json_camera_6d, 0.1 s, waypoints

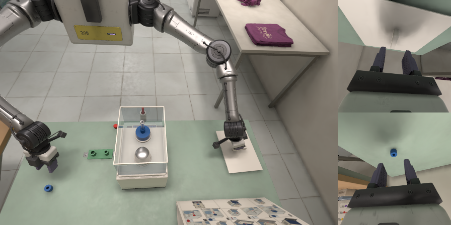R -497 218 717, -14 81 57, 98 20 -5, 44. L 344 154 889, 40 48 78, -12 -82 57, 42. Base. Camera 877, 8 -58 -81
{"right": {"position": [-0.497, 0.218, 0.717], "rotation": [0.157, -0.548, 0.822, 0.978, 0.205, -0.051], "gripper": 0.044}, "left": {"position": [0.344, 0.154, 0.889], "rotation": [-0.910, 0.320, 0.265, -0.122, -0.816, 0.565], "gripper": 0.042}, "base": [0.000, 0.000, 0.000]}

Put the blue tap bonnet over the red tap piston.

{"right": {"position": [-0.512, 0.258, 0.738], "rotation": [0.162, -0.546, 0.822, 0.976, 0.209, -0.054], "gripper": 0.044}, "left": {"position": [0.345, 0.153, 0.888], "rotation": [-0.910, 0.320, 0.265, -0.122, -0.816, 0.565], "gripper": 0.042}, "base": [0.000, 0.000, 0.000]}
